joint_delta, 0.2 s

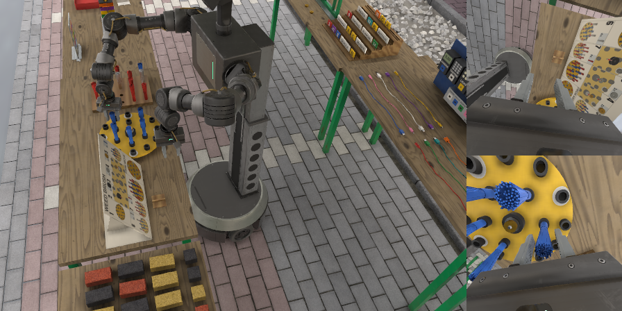R joints 92 18 -117 84 -64 4 91, 564 -180 931, 0 0 -100, 91 -42 0, 42. L joints 130 45 -128 129 -67 16 -113, 420 320 1123, 0 0 -100, 98 -19 0, 42. Torso joints 834. Base. Camera 703 1363 2343, -31 -58 -75, -90 43 4

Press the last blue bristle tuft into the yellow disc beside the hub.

R520505510516483511508500 L500500500501500499500500 B500500500
